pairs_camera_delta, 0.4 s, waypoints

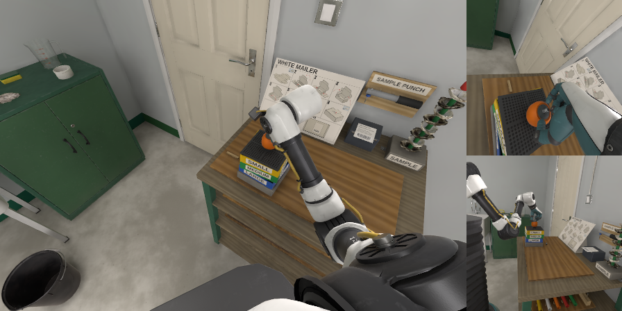R 123 -61 688, 1 66 75, -17 -74 66, 23, tips 16 21 107, 16 73 108, 6 44 73, -10 40 64, -22 40 57. Base. Head -24 49. Camera 694, 0 -65 -76

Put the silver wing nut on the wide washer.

position x=+0 y=-11 z=-13 grip=-1 thumb thumb_x=+0 thumb_y=-1 thumb_z=+0 index index_x=+0 index_y=+0 index_z=+0 middle middle_x=+0 middle_y=+0 middle_z=+0 ring ring_x=+0 ring_y=+0 ring_z=+0 little little_x=+1 little_y=+0 little_z=+2 | base forward=+0 left=+0 turn_left=+0.0
